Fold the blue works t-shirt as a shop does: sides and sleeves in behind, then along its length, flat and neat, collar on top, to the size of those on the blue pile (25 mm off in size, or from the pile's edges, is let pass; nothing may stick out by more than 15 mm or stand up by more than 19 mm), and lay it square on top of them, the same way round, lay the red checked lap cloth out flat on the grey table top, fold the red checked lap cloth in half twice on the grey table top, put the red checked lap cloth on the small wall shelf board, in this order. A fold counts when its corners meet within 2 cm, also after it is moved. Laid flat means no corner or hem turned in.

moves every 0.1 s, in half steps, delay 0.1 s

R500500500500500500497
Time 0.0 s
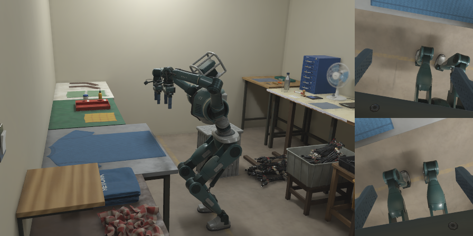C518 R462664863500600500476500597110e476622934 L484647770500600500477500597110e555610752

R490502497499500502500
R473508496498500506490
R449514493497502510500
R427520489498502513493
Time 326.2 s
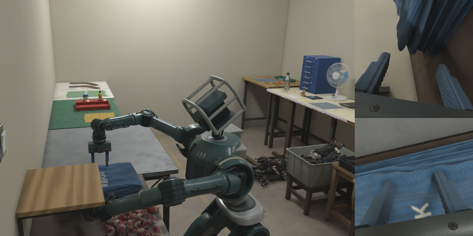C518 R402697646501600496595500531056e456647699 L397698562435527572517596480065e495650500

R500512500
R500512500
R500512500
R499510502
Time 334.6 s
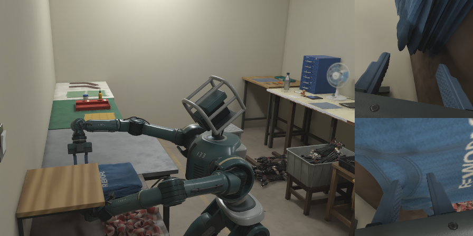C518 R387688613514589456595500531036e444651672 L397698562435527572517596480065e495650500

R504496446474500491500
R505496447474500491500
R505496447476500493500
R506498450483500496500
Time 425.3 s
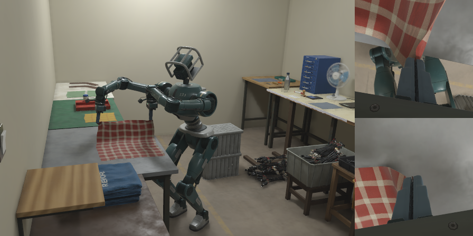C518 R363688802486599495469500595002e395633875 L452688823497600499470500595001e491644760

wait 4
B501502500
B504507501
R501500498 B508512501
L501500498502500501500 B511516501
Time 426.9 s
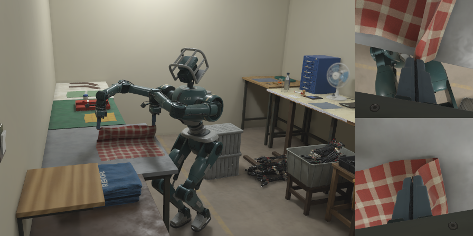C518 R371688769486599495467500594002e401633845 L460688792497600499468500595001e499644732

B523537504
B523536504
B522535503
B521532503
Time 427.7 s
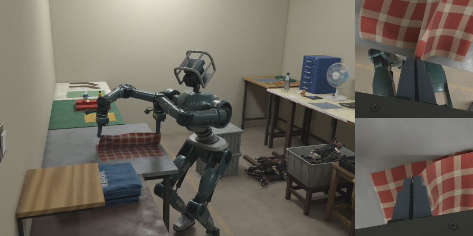C518 R381689733486599495466500594002e410633809 L469688758497600499466500594001e510644698

B509514501
B505509501
B502504501
hold
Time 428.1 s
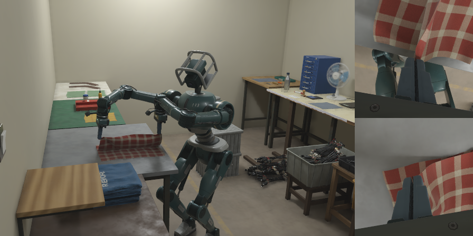C518 R383688726486599495465500594002e412633801 L471688752497600499466499594001e512644690

hold
hold
hold
hold
R502506497502500501500 L502506497502500501500
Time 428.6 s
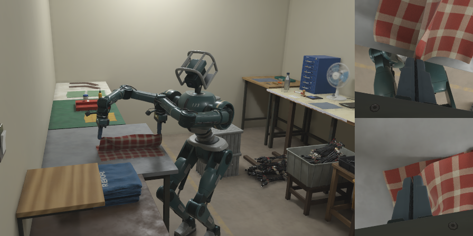C518 R383688726486599494465500594002e412633801 L471688752497600499466500594001e512644690

R504512491506502502500 L504512491506502502500
R507520483510502503500 L506520485510502503500
R509526480514502505500 L507524480512502504500
R511528478514504505500 L508528479514502505500
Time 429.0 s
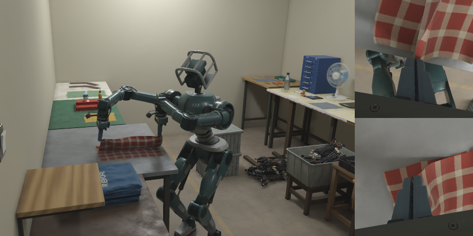C518 R384692724484599500466495594002e413634797 L472691749495600504467494594001e515647687

R511528478514504505500 L511528478515502503500
R511528478514502505500 L511528478515502503500
R509528480514502505500 L508528479512502504500
R510530483514502505500 L507530483512502504500
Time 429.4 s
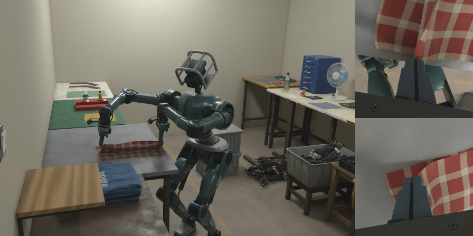C518 R386698719481598511469483593002e416636786 L474697745492599515469483593001e523655679

R508532486511502505500 L506532487512502504500
R506534487511500505500 L505534489512502504500
R505536489512500504500 L505536489512500504500
R506536487512500504500 L505536489512500504500
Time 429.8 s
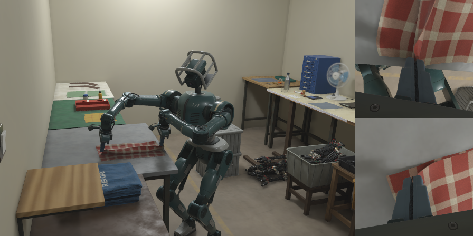C518 R388705716478595520470474592002e420640777 L476705742489597524470474592001e530662675

R507534490510500503500 L505534489512500504500
R506526492508500503500 L504526491508500503500
R502518494506500502500 L503518495506500502500
L501510498
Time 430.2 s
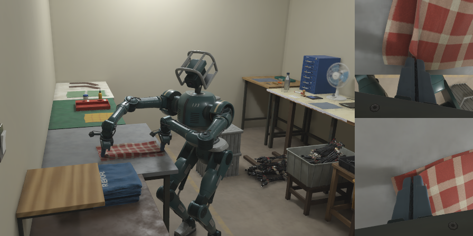C518 R389711714476593527471467590002e424645770 L477711740487594531471467590001e537669672

R500502500
L500500500
hold
hold
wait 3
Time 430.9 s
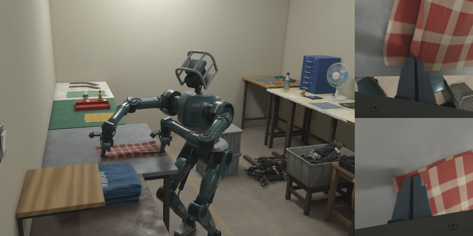C518 R389712714476593527471466589002e425646769 L477712739487594532471466589001e539670672

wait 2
R499488504 L498490506498500499500
R496476512497500500500 L497476510496500499500
R493458520494500498500 L496460517494500498500
R493448524492500497500 L492450521494500498500
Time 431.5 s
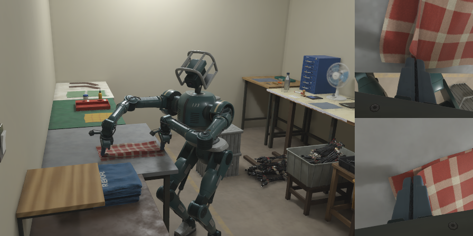C518 R388709716475593526471467590002e423644771 L476709741487595530471468590001e536668673

R490440527492500497500 L490446525492500497500
R490440527494500498500 L491446526492500497500
R490442527492500497500 L493446527492500497500
R490444532492500497500 L492448529494500498500
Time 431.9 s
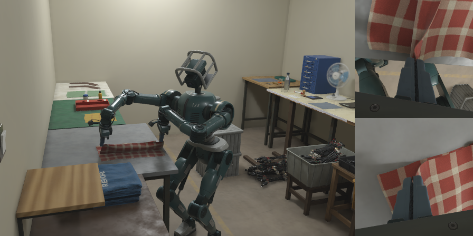C518 R386696721477595520470473592002e419636781 L474697746489596524470474592001e528660676

R489446536492500497500 L490452532496500499500
R488450538492500497500 L490456532
R488450541492500497500e492470553 L490456535497500500500e469458527
R487450542492500497500e493474554 L489456536496500499500
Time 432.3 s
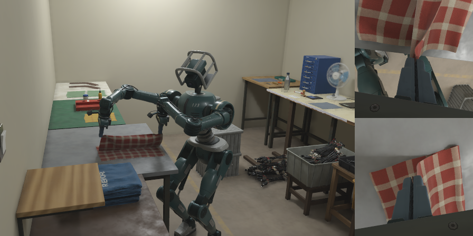C518 R384684729479597514470480593002e415631792 L472686753490597522470476592001e520652682

R488448541492500497500 L489454536
R487450540492500497500 L488456534498500499500
R487450540492500497500 L490456535498500499500
R488452541492500497500 L489458536497500500500
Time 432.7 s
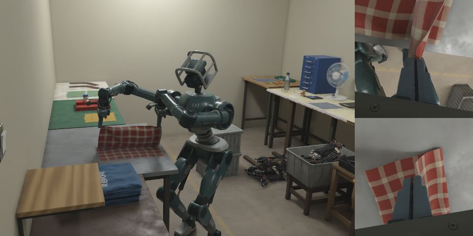C518 R381673738481598508469486594002e414626803 L470676761491598519470479593001e514644689

R486456547492502497500 L489466536
R486464551492500497500 L488474534
R486468554492500497500 L488478534
R485468556494500498500 L490478535
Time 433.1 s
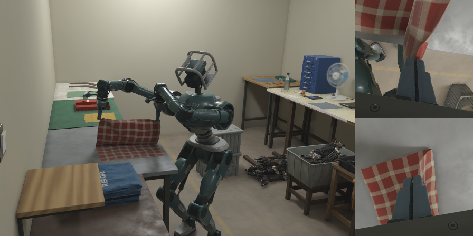C518 R378664749484599502469493595002e413624814 L467669768491598518470480593001e509638696

R485466556494500498500 L490476535e490466532
R486466551494500498500 L488478534500500500500e495454531
R488474541494500498500 L491484526e496466527
R492484529 L494488518
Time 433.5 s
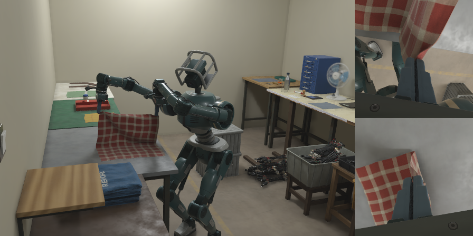C518 R375657760485599497469498595002e413625825 L465664776491598518470480593001e506631703

R495492514
L499498502
hold
hold
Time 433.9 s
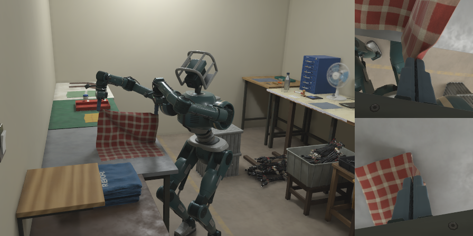C518 R374655763485599496469499595002e414625828 L464663778491598518470480593001e506629706

hold
hold
R500500500498500499500
hold
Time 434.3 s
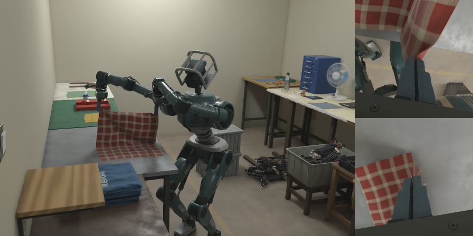C518 R374656763485599496469499595002e414625828 L464663778491598518470480593001e506629706

R500500500
hold
hold
hold
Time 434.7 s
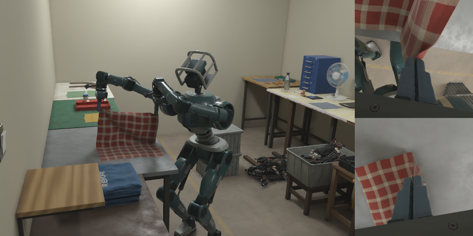C518 R374656763486599496469500595002e414625828 L464663778491598518470480593001e506629706

hold
hold
hold
hold
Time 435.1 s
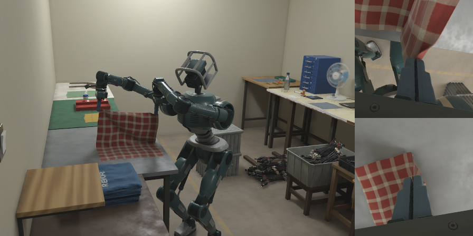C518 R374656763486599496469500595002e414625828 L464663778491598518470480593001e506629706

R499506504 L500502500
R497514510 L500506503
R494524518 L498510506
R494530523 L497512508
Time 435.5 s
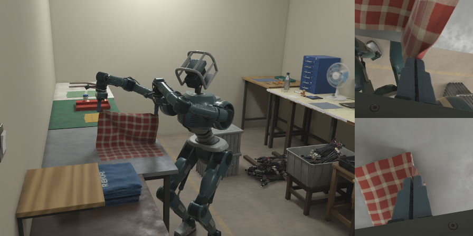C518 R374658764486599496469500595002e414626830 L464664778491598518470480593001e506629706

R495534524 L497512508498498499500
R495532524498502499500 L500510507
R495526521 L499508504
R498518513 L499506504
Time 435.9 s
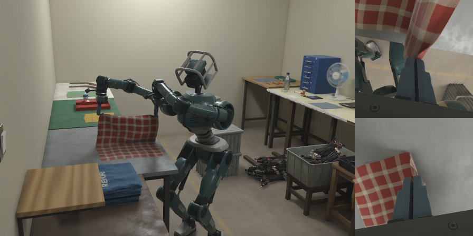C518 R373665769486599495470501595002e413630835 L464666779491598517469481593001e505630707

R500508507
L500502500
hold
hold
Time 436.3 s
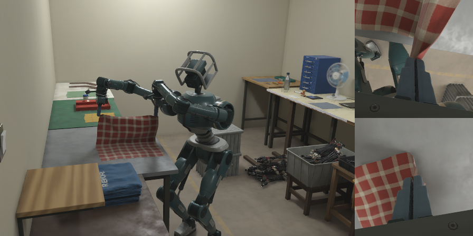C518 R373666771486599495470501595002e413632837 L464667780491598517469481593001e504630707

hold
hold
hold
hold
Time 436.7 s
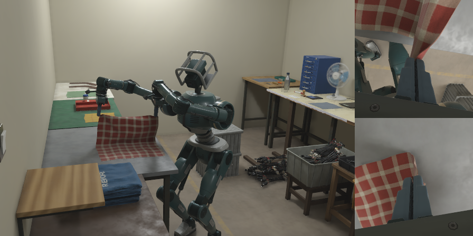C518 R373666771486599495470501595002e413632837 L464667780491598517469481593001e504630707

hold
hold
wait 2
R501502491502500501500 L502502494
R505508479e499488484 L505506486503500500500
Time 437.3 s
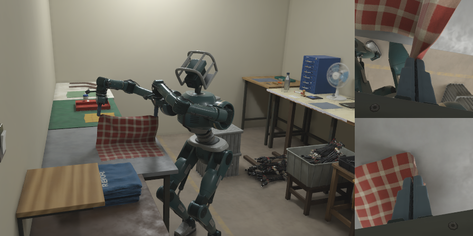C518 R373666771486599495470500595002e413632837 L464667780491598517469481593001e504630707

R510514465506500502500 L507512476
R512516455506498502500 L509518470
R512518452508498503500 L510520465500502500500
R512518452506500502500 L510518468502502501500
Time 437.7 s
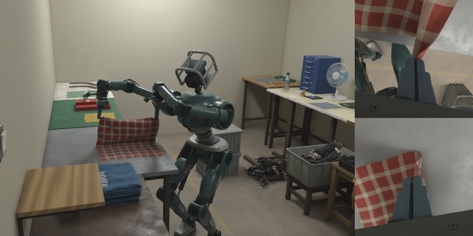C518 R375669763485599499469496595002e413629831 L465670774491598518469480593001e506633702

R513518450506500502500 L510516468
R513518450508500503500 L512518466
R512520452508500503500 L510520465503500500500
R511524454508500503500 L509522467
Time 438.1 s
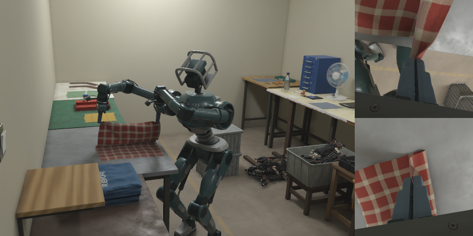C518 R378673752483598505469490595002e412628820 L468674767491598519470479593001e510636695

R511528456508500503500 L510526468503500500500
R512532459508500503500 L509530470504500501500
R511534461508500503500 L509532470504500501500
R511536461508498503500 L509532470504500501500
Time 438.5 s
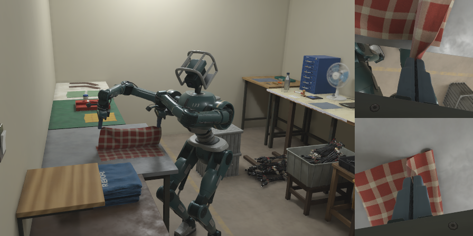C518 R380679743481597511470483594002e412628809 L470680760490597523470476592001e515642688

R511536461508500503500 L510532468503500502500
R511534461508500503500 L509532467503500502500
R511534464508500503500 L508532469504500501500
R511536464508500503500 L509532470504500501500
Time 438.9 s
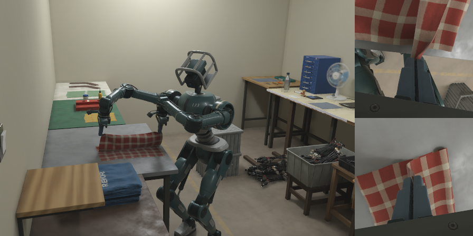C518 R382687734478596517470477592002e413630798 L472687753489596525470473592001e521648681

R510538465509500504500 L508536471506500502500
R509542467509500504500 L509540474506500502500
R506544470508500503500e516518450 L507542476506500502500
R507544473508500503500 L506544477506500502500
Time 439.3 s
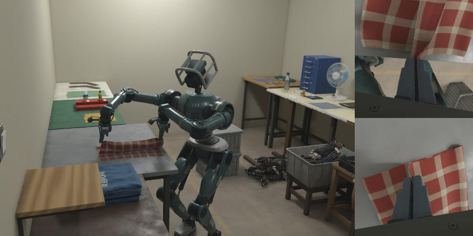C518 R384696727476594524471470591002e416635787 L474696747488595529471468590001e528655676

R509546474508498503500 L506544477508500503500
R507546473508498503500 L506546477508500503500
R506546475506500502500 L504546481506500502500
R506546477506500502500 L504544483504500501500
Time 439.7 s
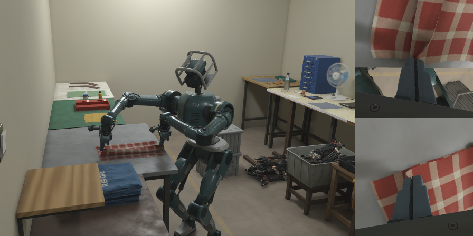C518 R386706721474592529471464589002e420640777 L475706742486593534471463588001e535663672

R504538483 L504536488504500501500
R504526488502500501500 L503526492
R502512494 L501512498
L500504500
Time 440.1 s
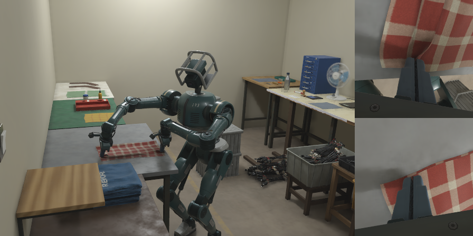C518 R387713718473591531471462588002e424646770 L476713740485592536471461587001e540669671

hold
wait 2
R499488504 L499488504e492482501
R497476510497500498500 L497476510496500499500e484474501
R494458518491500496500 L496460517491500499500
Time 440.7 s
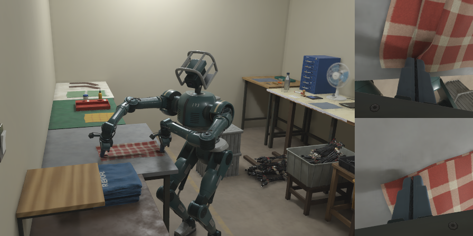C518 R387712718473591531471462588002e423646770 L476712740486592536471461587001e539667671

R494448523489502495500 L494448523490500497500
R493440524489502495500 L493442524490500497500
R494442525489500495500 L493442524490500497500
R492444529489500495500 L493446527492500497500
